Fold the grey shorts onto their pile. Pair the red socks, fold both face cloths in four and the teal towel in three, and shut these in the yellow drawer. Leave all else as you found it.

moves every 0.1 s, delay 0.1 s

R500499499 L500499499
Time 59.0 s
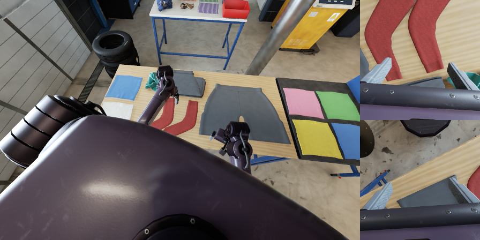C564 R558665293500600500413500550110e553619203 L484662366500600500413500549110e453618285 E530564

E492496
E470487
E439475
E407461
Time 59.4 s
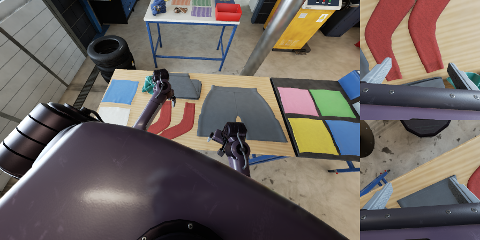C560 R548666300500600500406500535110e557621210 L463663360500600500406500535110e446619275 E520560

E380450
E361442
E354438
R501500499 E358440
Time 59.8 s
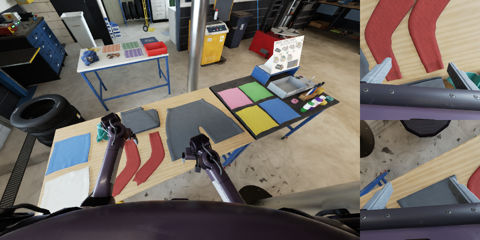C547 R509669311500600500401500484110e562624237 L406666321500600500401500484110e433622238 E491548

E374447
E399458
E432472
hold
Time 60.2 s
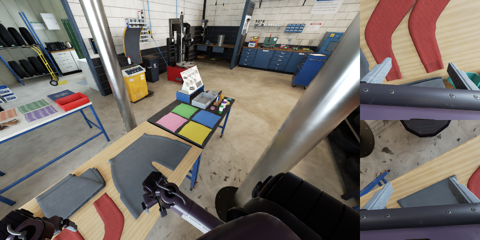C535 R469674302500600500421500438110e551629263 L374671260500600500422500438110e438627201 E462536

hold
hold
hold
hold
hold
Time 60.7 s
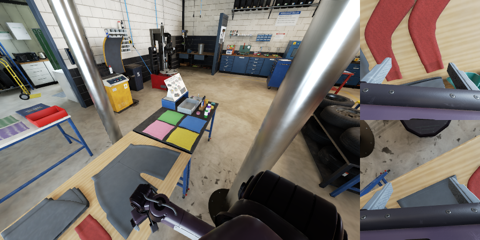C535 R467674301500600500423500436110e550629264 L373671256500600500424500436110e439627199 E460535

hold
E506500
E521500
E545500
E573500
E600500
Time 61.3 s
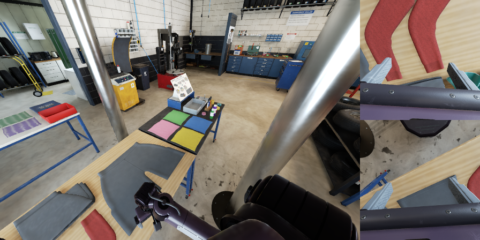C535 R479674305500600500414500449110e555629256 L380671277500600500414500449110e435627210 E469535

E623500
E643500
E657500
E666500
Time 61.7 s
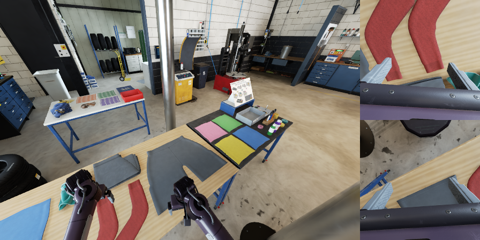C535 R520674306500600500400500497110e562629227 L418671329500600500400500497110e435627244 E498535

E668500
E664500
E655500
E639500
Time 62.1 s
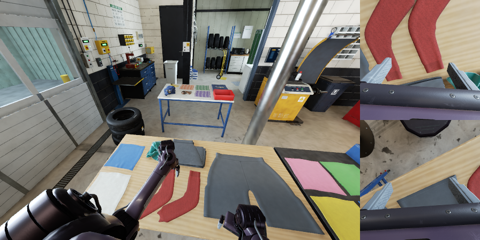C535 R568674274500600500424500565110e546629186 L508671359500600500424500565110e463627285 E540535

E619500
E594500
E566500
E537500
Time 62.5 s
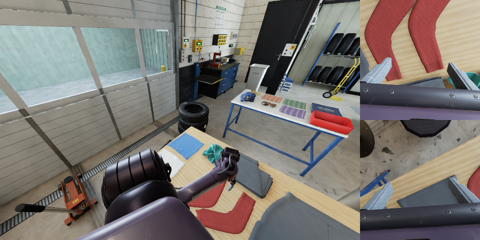C535 R582674235500600500466500594110e520629170 L572671339500600500465500594110e496627297 E570535

hold
hold
hold
hold
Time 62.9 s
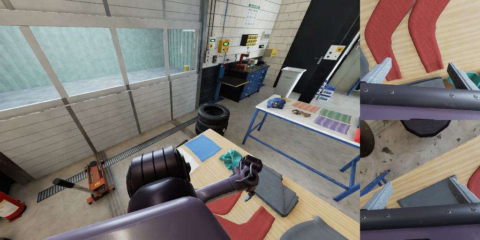C535 R583674228500600500474500597110e515629169 L582671332500600500474500597110e503627297 E575535

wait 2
E498500
E482502
E454505
E420509
E390512
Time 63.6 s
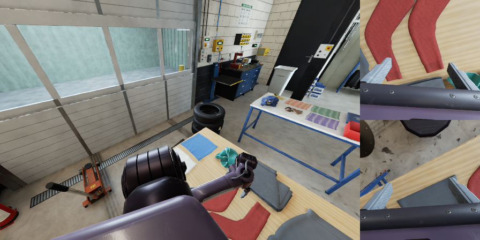C536 R581674242500600500459500591110e524629172 L564671344500600500458500591110e491627296 E565536

E369514
E359515
E362515
E378514
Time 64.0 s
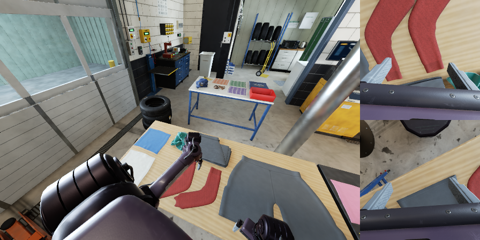C539 R564673280500600500419500559110e549627191 L498670360500600500419500559110e459626283 E536539

E406511
E441507
hold
hold
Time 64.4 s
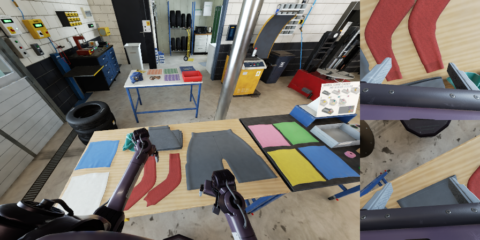C541 R540672300500600500403500523110e560626212 L448669349500600500403500523110e441625263 E513542

hold
hold
hold
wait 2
B496499502
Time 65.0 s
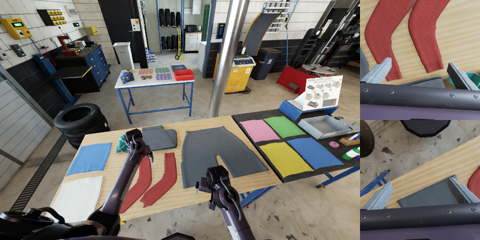C542 R538672301500600500402500521110e560626214 L445669348500600500402500521110e440625261 E512542

B488498507
B478495513
B468493519
B460491524
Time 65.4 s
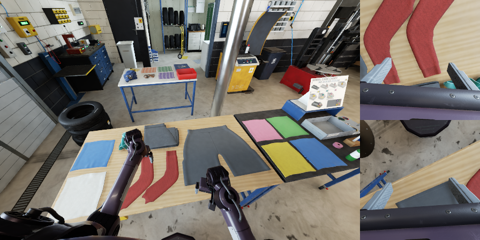C542 R538672300500600499402500521110e560626211 L445669346500600499402500521110e440624258 E512542

B452489529
B446487533
B441486535
B438485537
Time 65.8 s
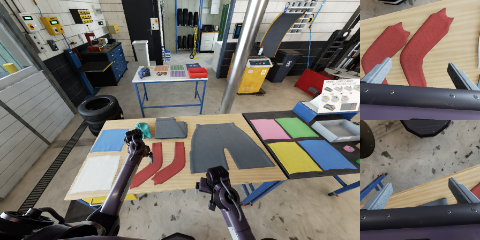C542 R538672301500600500402500521110e560626216 L445669347500600500402500521110e441625265 E512542

B436485539
B436485539
B437485538
B439485537
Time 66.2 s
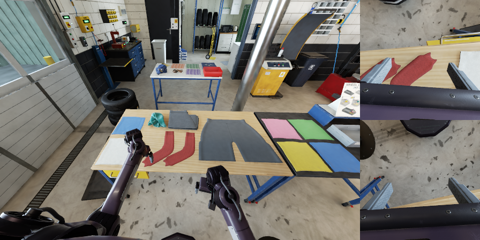C542 R538671302500600500402500521110e561626217 L445668348500600500402500521110e442625266 E512542

B443486535
B449488531
B456490527
B463492522
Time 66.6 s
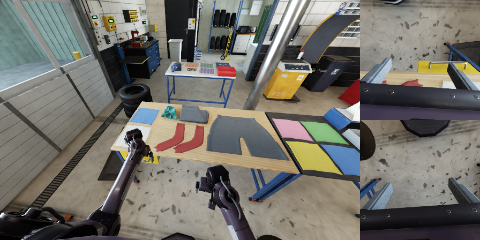C541 R538672302500600500402500521110e560627215 L445668349500600500402500521110e441625263 E512542

B472494517
B482496511
B492498505
hold
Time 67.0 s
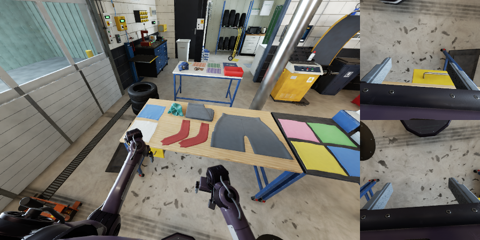C541 R538671303500600500402500521110e560627216 L445668349500600500402500521110e441625263 E512542

hold
hold
hold
hold
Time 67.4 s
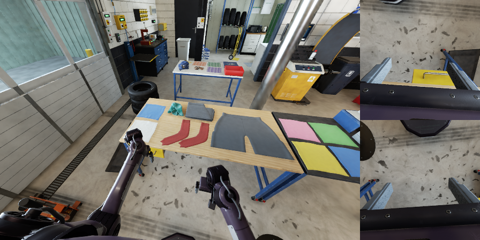C542 R538672301500600500402500521110e560626213 L445669348500600500402500521110e440624260 E512542

hold
hold
hold
hold
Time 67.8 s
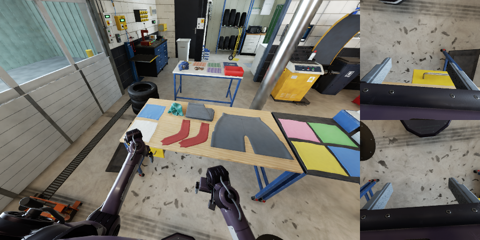C542 R538672301500600500402500521110e560626214 L445669348500600500402500521110e440625261 E512542

R500502499 L500502499
R500508498e500508501 L500507498e500508501
R501515498e500517501 L501514497e500517501
R501520498e499521501 L501520498e501521501
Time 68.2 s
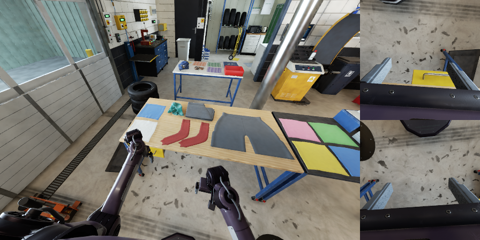C542 R538672301500600500402500521110e560626214 L445669348500600500402500521110e441625261 E512542

R500525499e499521501 L500525500e503520502
R500525499e499520501 L500524500e503520502
R501521499e499520501 L501520499e502520501
R501518499e499520502 L501518498e500520501
